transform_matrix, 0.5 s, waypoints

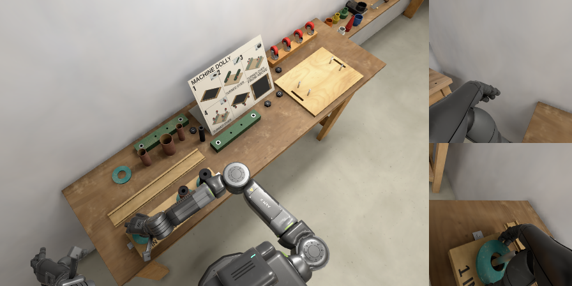R 448 207 40, 2 2 -100, 74 67 2, 79, tips 15 -1 125, 24 93 126, 6 94 126, -10 43 56, -22 41 51. L 447 394 311, 54 -18 -82, -53 -83 -17, 96, tips 15 12 123, 21 -106 124, 4 -106 125, -13 -107 122, -28 -104 102. Base. Camera 99 62 1200, 40 -24 -89, -55 -83 -3
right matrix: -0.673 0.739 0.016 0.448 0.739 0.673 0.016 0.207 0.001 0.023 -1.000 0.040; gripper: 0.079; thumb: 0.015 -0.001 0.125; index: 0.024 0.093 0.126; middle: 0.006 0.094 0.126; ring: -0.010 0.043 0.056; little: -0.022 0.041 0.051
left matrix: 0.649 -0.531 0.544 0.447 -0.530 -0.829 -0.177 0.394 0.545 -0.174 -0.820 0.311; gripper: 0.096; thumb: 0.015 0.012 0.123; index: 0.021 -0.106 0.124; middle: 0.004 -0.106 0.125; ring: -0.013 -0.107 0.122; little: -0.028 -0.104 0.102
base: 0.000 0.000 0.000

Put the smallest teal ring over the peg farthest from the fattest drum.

right matrix: -0.673 0.739 0.016 0.449 0.740 0.673 0.016 0.206 0.001 0.023 -1.000 0.032; gripper: 0.064; thumb: 0.015 0.011 0.125; index: 0.023 0.088 0.127; middle: 0.006 0.087 0.125; ring: -0.010 0.042 0.056; little: -0.021 0.041 0.051
left matrix: 0.649 -0.531 0.544 0.447 -0.531 -0.829 -0.176 0.394 0.545 -0.175 -0.820 0.311
